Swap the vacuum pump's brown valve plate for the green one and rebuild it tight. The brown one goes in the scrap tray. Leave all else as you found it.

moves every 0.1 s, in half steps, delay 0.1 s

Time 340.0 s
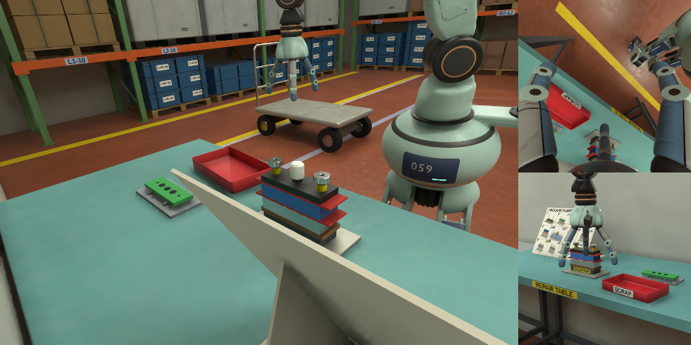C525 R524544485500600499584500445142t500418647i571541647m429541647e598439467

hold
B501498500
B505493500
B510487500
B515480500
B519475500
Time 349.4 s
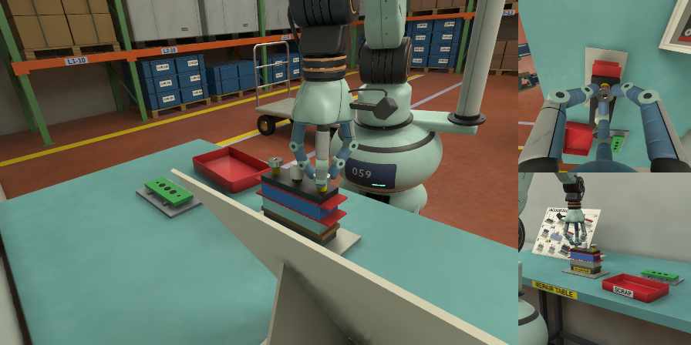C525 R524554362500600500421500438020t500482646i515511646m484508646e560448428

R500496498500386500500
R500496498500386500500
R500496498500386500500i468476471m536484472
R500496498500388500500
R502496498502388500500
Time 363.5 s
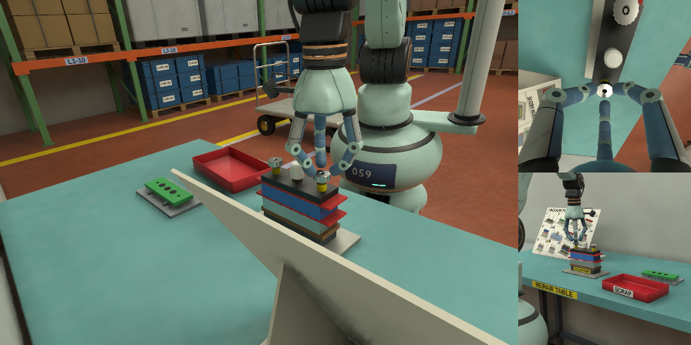C525 R524550361500600500597500523026t500478645i518511646m483510645e560447429

R500502500500618500500t500498501i502501501
R500500500500618500500m498501501
R500500500500618500500m498500501
R500500500500620502500t500499500i501500500
R500500500500618500500m499500500
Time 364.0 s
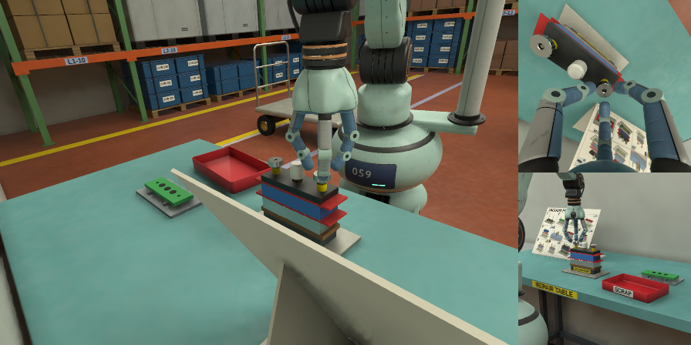C525 R524550361500600500563500423031t500476646i521512647m479512647e561447429

R500500500500618500500
R498500500500616500500
R500500500500618500500
R500500500500618500500
R500500500500618500500
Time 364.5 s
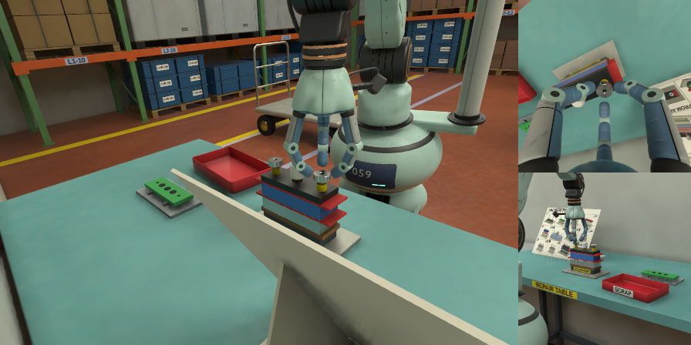C525 R524550361501600500459500409032t500476646i521512647m479512646e560447429

R500500500500620502500
R500500500500618502500
R500500500498618500500
R500500500498618500500
R500500500500620500500
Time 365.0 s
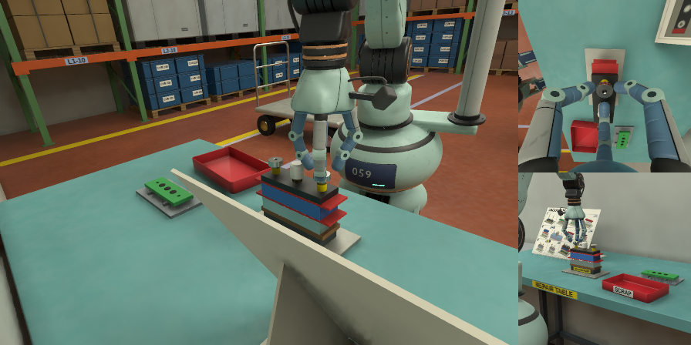C525 R524550361500600500400500498032t500476646i521512647m479512646e560447429

R500500500500618500500
R500500500500618502500
R500500500500620502500
R500502500500614500500i499500500m501500500
R500512500498594500500t500505499i494496498m506497498
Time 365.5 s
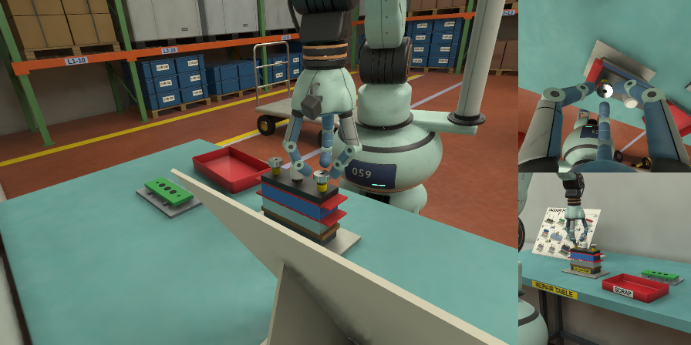C525 R524551361501600500453500588032t500476646i521512647m479512646e560447429

R500520500500570500500t500504500i496498500m504498500
R500514500500536500500t500504500i496498500
R500504500t500503501i501501501m498501501
Rt500504500
Rt500505498i492496497m508496497
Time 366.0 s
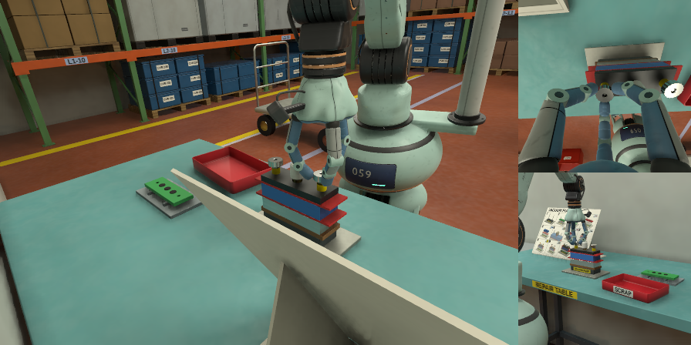C525 R524553361500600500484500599026t500481647i519511647m481511647e560448428

Rt500514492i480489489m520488489
Rt500514492i480488489
Rt500516492i479488487m521488488
Rt500519490i475486484m524487485
R500498500500492500500t500521489i473485482m527486483
R500498500500452500500t500521488i473485481m527486482
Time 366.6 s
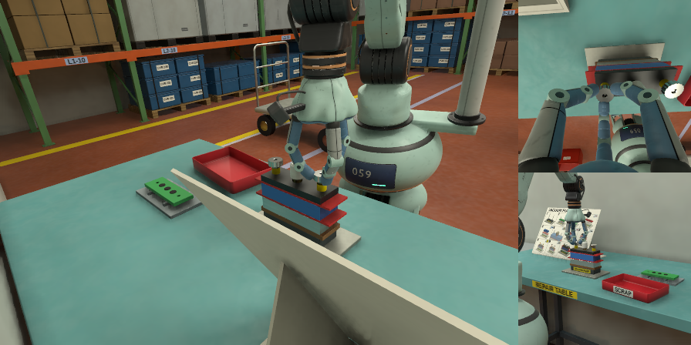C525 R524553361500600500477500597020t500482646i516509646m483508646e560448428

R500498500500406500500i472485481m528486481
R500498500500384500500t500523487i470483479m530485479
R500498500500380500500t500525485i468481475m533483476
R500498500500380500500t500527483i466480472m535482472
R500498500500382500500
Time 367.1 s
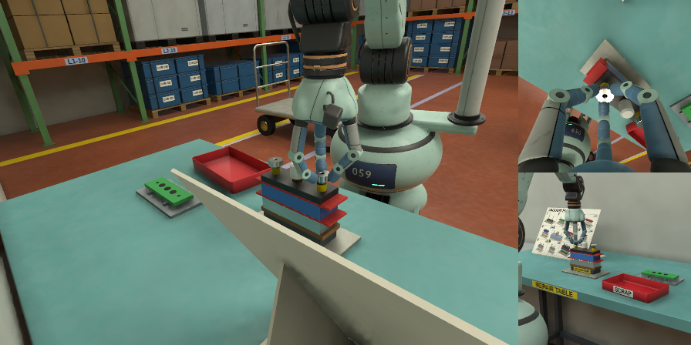C525 R524553361500600500407500536020t500483645i516508646m483508646e560448428

R498498500500382500500
R498498500500382500500
R498498500502380500500
R498498500502380500500
R500498498500382498500
